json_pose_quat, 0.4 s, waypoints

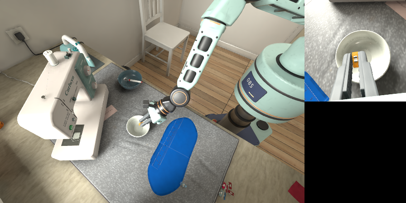R 758 122 80, 72 13 -68, 18 -98 0, 10. Camera 755 386 658, -10 -55 -83, -99 14 3
{"arm": {"position": [0.758, 0.122, 0.080], "rotation": [0.037, -0.913, -0.080, -0.398], "gripper": 0.010}}

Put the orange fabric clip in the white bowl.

{"arm": {"position": [0.762, 0.116, 0.080], "rotation": [0.031, -0.914, -0.074, -0.397], "gripper": 0.007}}
